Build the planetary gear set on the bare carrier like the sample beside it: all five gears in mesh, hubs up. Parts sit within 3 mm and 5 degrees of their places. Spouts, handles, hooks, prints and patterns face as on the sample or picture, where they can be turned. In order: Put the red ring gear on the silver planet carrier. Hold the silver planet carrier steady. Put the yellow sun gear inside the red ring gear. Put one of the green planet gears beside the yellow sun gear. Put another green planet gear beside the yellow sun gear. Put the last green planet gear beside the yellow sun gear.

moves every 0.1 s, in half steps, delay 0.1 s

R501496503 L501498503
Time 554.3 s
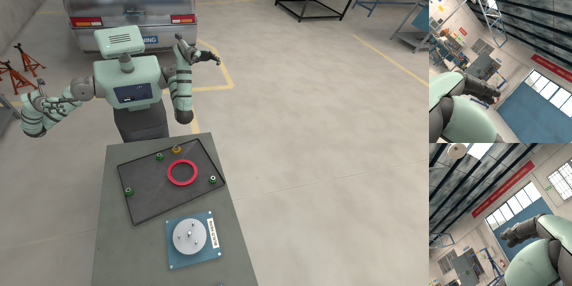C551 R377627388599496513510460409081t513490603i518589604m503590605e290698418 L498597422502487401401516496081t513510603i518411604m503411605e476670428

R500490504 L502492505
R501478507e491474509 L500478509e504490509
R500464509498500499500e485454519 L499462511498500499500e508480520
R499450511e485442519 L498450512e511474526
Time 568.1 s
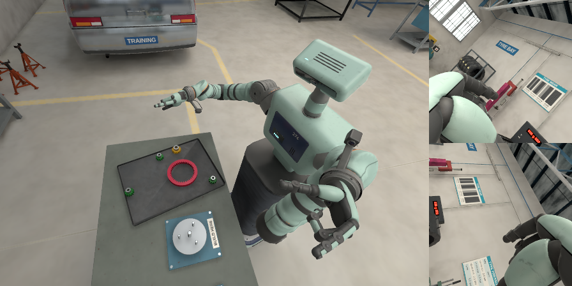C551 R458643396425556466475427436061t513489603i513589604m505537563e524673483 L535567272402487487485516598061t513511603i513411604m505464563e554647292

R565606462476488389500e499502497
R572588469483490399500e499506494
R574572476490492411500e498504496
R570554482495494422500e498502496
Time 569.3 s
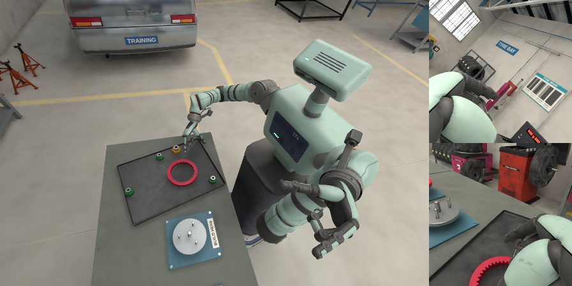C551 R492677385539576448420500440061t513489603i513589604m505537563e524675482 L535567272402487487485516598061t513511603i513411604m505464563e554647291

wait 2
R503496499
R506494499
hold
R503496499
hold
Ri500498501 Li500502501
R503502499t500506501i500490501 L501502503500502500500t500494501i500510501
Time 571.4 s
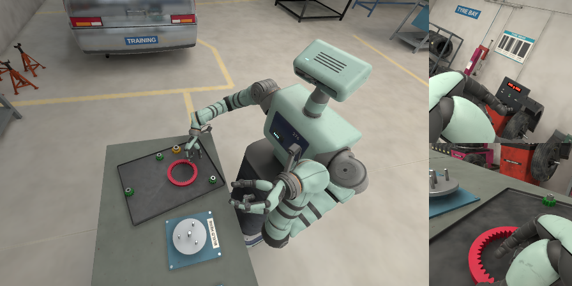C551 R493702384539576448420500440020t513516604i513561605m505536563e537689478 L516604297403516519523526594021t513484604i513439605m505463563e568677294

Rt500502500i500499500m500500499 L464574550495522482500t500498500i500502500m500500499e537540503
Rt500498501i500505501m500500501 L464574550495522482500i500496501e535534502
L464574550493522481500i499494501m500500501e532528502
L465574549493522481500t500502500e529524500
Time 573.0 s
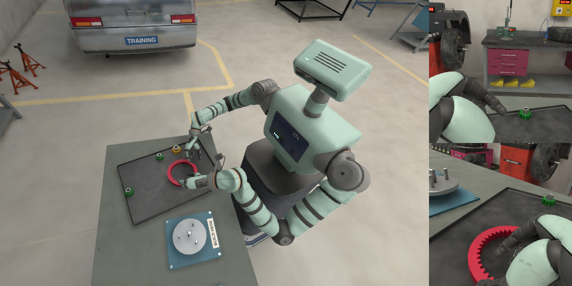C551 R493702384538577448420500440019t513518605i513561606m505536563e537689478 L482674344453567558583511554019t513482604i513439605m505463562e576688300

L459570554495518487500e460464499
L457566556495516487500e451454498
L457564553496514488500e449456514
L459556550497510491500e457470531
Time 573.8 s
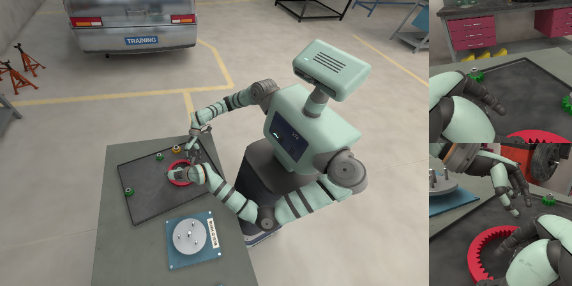C551 R492702384538576448420500440019t513518605i513561606m505536563e537689478 L466701366476577560593500537019t513482604i513439605m505463562e561677309

L499500502500500500500
hold
hold
hold
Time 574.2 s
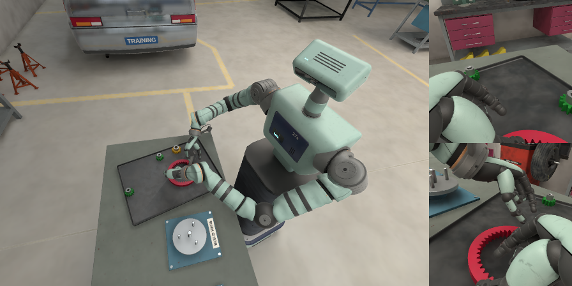C551 R493702384538576448420500440019t513518605i513561606m505536563e537689478 L466702367476577560593500537019t513482604i513439605m505463562e561677310

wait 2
L504494501
L506492499
L504494498
hold
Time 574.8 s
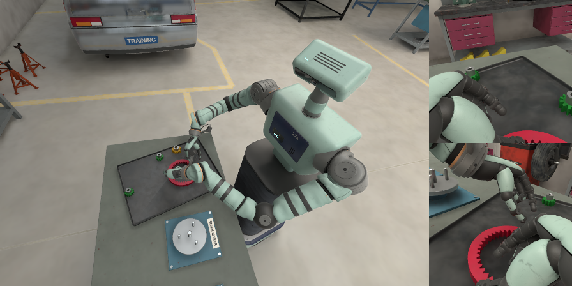C551 R493702384538576448420500440019t513518605i513561606m505536563e537689478 L466702367476577560593500537019t513482604i513439605m505463562e561677309

hold
R501506498 L499506497
R498516496 L498518496
R496530492 L493532493
R494542491502498501500 L490544490
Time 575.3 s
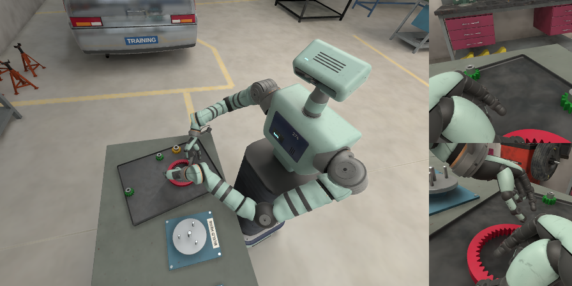C551 R492705384539576448420500440019t513518605i513561606m505536563e538690476 L465705366476577560593500537019t513482604i513439605m505463562e561677310

R494544494 L493544493
R498536496t500504500i499497500 L496536495t500497500i500503500
R501526498t500506500i499494500 L499526497t500495500i500505500
R503516499t500506500i500494500e512512489 L503516499i500505500
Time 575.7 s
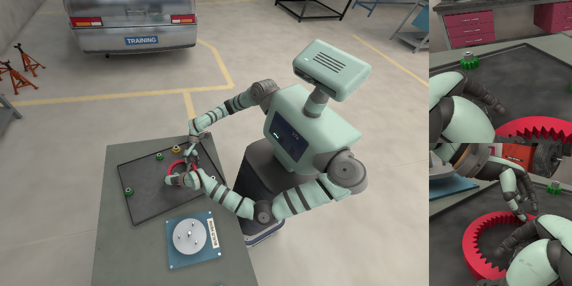C551 R490715382539577449420500440016t513519605i513560606m505536563e540693474 L463715365476577560593500537016t513481604i513440605m505463562e561678313

R503506499t500505500i500493500e508508491 L504506501t500496500i500505500
Rt500505500i501493500e502502497 L503500499t500496500i500505500
Rt500505500i501493500 Li500505500
Rt500503499i500495499 Lt500501500i501505500
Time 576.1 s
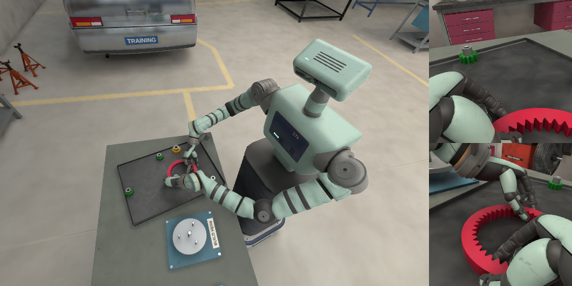C551 R491716383539577449420500440008t513525605i513553606m505536563e541694473 L463716365476577560593500537009t513477604i513446605m505463562e561678313

Rt500509497i501490496m500500498 Li501506500
Rt501515495i502484494m500500497 Lt500494498i501505498
Rt502517494i503484494 Lt500486497i501510496m500500498
Rt501512496i502490496m500500497 Lt501481495i502514494m500500497
Rt500507498i501494498 L503494499t501483495
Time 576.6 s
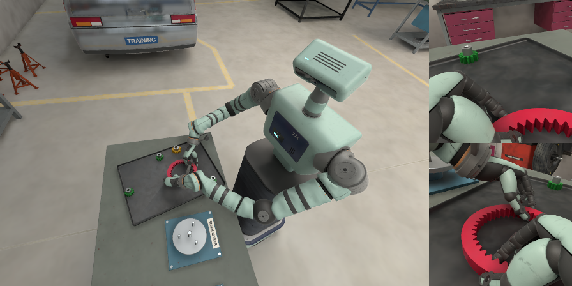C551 R490716383539577449420500440005t513526604i513551605m505537559e541694473 L463717365476577560593500537006t513475604i513450605m505463561e561678313

R503488499m500500497 L503488499i503515494m500500497
R503476499 L503476499t502484495
R503454499t501507498m500500497 L504454498m500500497
R504436498t501508498i501492498 L504436498
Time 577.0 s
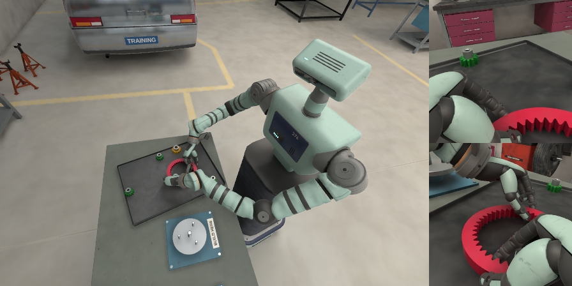C551 R490712382539577449420500440006t513526604i513552605m505537556e539692474 L463712365476577560593500537006t513475604i514450605m505463557e561678312

R506422492t501510497i502490497m500500498 L506422492e488476475
R507418483t501511497i502488496m500500498 L508416481m500500498
R510426461498502499500t501513496i502487495m500501498 L510426461500502500500
R515442438t501514495i502486494e454498457 L514442440
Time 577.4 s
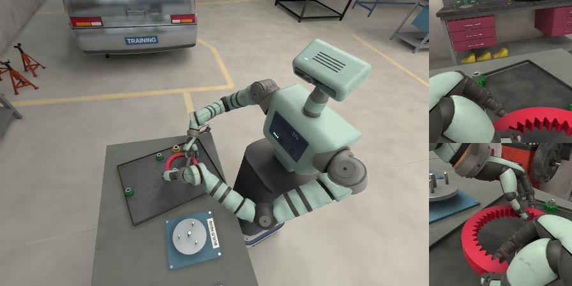C551 R491696378538577449420500440006t513526604i513551605m505537554e530687474 L464696361476577559593500537006t513475604i514450605m505463555e560673305

R519464421t502516495i503485494 L518462423502504501500m500499498
R521480412499502502500 L519480414
R522490411 L519492411500502500500
R522494411500502500500e482520416 L521496412500502500500
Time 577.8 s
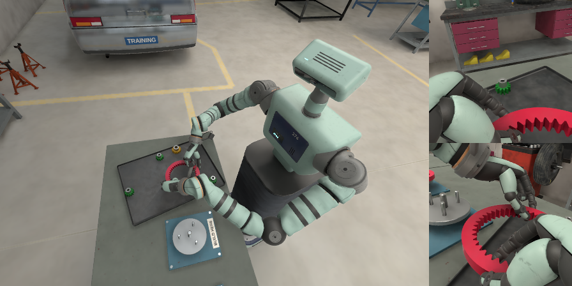C551 R495691359538577448419500441005t513526604i514551605m505538553e522690459 L467691343477577560594500535007t513475604i514449605m505462553e565672292

R522496411500502500500 L522496411500504500500
R523496409499502502500 L522496411
R523496409499502502500 L519496411500502500500
R522494411 L519496411500502500500
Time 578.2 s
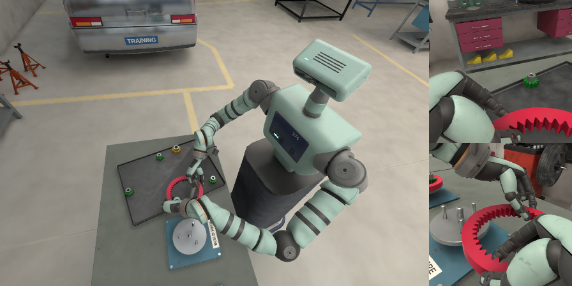C551 R499692339537577448418500443005t513527604i514551605m505538553e520692439 L471692323479577561594500533006t513475604i514449605m505462553e573670282

R522494411500502500500 L519494411500502500500
R523496412500504500500 L521496412500502500500
R522496414 L521496412500502500500
R521496415497502501500e500484425 L518496416500502500500
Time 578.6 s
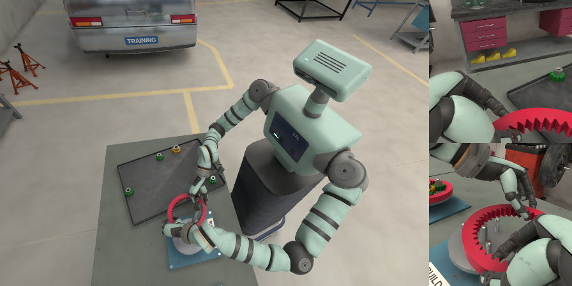C551 R504692319536577448417501444005t513527604i514551605m505538553e520691421 L475692303480576561595500532006t513475604i514449605m505462553e579667274

R519506429e484474448 L514504430500502500500t503484495
R514516447499502502500e477470470 L511516447
R508518474e486482485 L506518473
R502516497 L503516495
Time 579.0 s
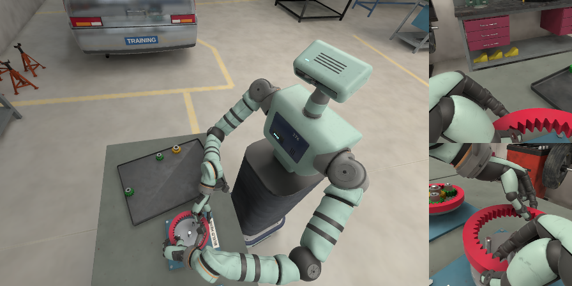C551 R507695305535577447416500445005t513528604i514552605m505538553e517686413 L477695290480576562595500531007t514475604i514450605m505462553e582667272

R501506506 L502506504
hold
hold
hold
R500502507500498500500 L501500506
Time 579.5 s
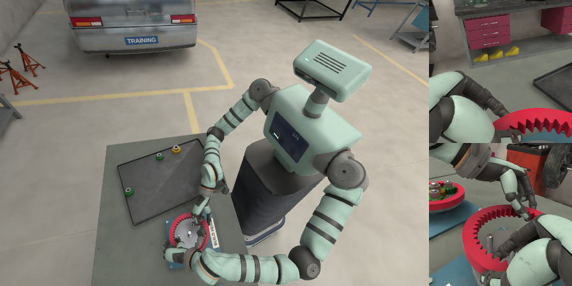C551 R507696306535577446416500445005t513527604i514551605m505538553e517687413 L477697290480576561595500531007t514475604i514450605m505462553e582668272

R499508509 L501506506500498500500
R500514507 L501514506
R501520506 L502520504
R502522504 L502520504
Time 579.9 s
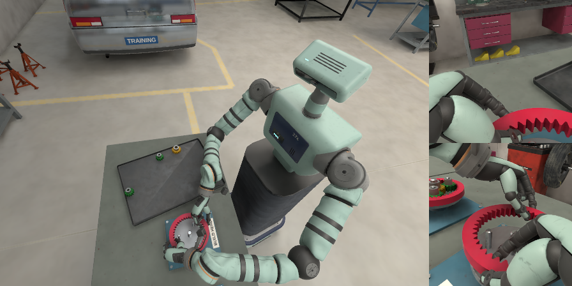C551 R506700306535577447417500444005t513527604i514551605m505538553e518688414 L477700291480576561595500532007t514475604i514450605m505462553e582670273

R502520504 L502520504
R502516504 L502516501
R503512502t502511496i501488496 L501512503t503488496i501511496
R503506502t500504499i500496499 L502504504t501496499i500504499
